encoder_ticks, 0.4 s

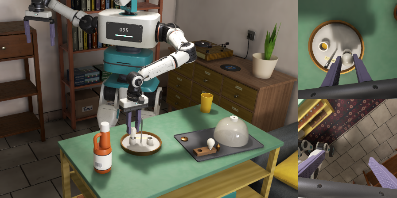R joints 30 112 -4 117 -59 104 -156, 279 -424 375, 0 0 -100, 0 -100 0, 128. L joints 88 28 -106 76 93 -73 -88, 540 172 79, 0 0 -100, 70 -71 0, 34. Torso joints 334. Base. Camera 1951 534 914, -89 -19 -42, -23 97 5
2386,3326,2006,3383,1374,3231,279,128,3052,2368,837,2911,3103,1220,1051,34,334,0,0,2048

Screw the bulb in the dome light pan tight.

2385,3325,2006,3383,1373,3231,279,128,3047,2367,839,2907,3105,1219,768,28,335,0,0,2048
